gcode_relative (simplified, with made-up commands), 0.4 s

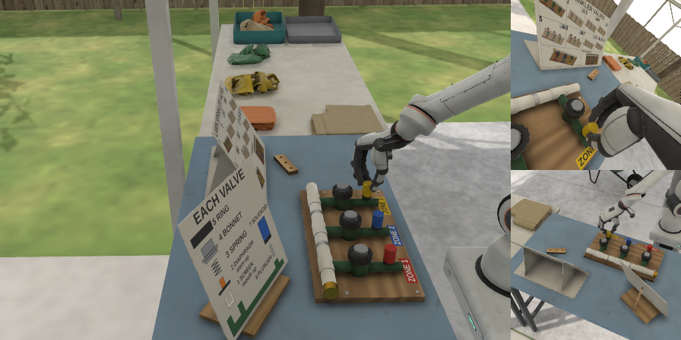R 340 -341 951, 0 0 -100, 48 -88 0, 20, tips 21 45 176, 33 87 177, 8 85 178, -14 61 79, -31 59 72. Base. Camera 631 897 1723, 2 -86 -51, -100 -2 -1

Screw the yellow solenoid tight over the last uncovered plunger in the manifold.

G91 G1 X0.2 Y1.7 Z-0.9 A-0.1 B-0.1 C-10.0 S5.0
